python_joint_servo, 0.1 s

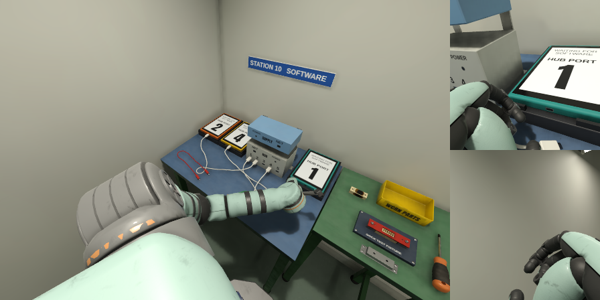R joints 14 49 -35 132 -6 -79 140, 474 -218 258, 77 34 -54, 61 -63 48, 14, tips 14 21 91, 14 58 91, 5 36 63. L joints 16 25 -26 92 143 79 -90, 529 259 44, 52 -25 -82, -45 -89 -1, 15, tips 14 -20 90, 14 -59 92, 5 -36 62. Torso joints 335. Base. Head 55 42. Camera 62 69 671, 40 62 -68, 82 -57 -4
right.servo_j([0.245, 0.861, -0.616, 2.297, -0.100, -1.376, 2.437])
right.gripper.move(0.014)
right.move_thumb(0.014, 0.021, 0.091)
right.move_index(0.014, 0.058, 0.091)
right.move_middle(0.005, 0.036, 0.063)
left.servo_j([0.284, 0.430, -0.449, 1.609, 2.490, 1.373, -1.576])
left.gripper.move(0.015)
left.move_thumb(0.014, -0.020, 0.090)
left.move_index(0.014, -0.059, 0.092)
left.move_middle(0.005, -0.036, 0.062)
torso.move(0.335)
base.move(0.000, 0.000, 0.000)
head.move(0.967, 0.725)

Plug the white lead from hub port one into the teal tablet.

right.move_thumb(0.014, 0.021, 0.090)
right.move_middle(0.005, 0.037, 0.062)
left.servo_j([0.396, 0.407, -0.499, 1.505, 2.464, 1.543, -1.699])
left.move_thumb(0.014, -0.019, 0.091)
left.move_middle(0.006, -0.036, 0.062)
head.move(0.966, 0.725)
